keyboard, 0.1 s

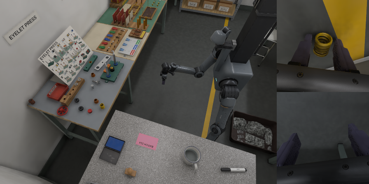R 225 1474 1156, 0 100 0, -17 0 -98, 94. L 504 1896 383, -14 93 -33, 57 -20 -79, 43. Base. Camera 1919, -3 83 56, 100 4 0

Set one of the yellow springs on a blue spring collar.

L> f1
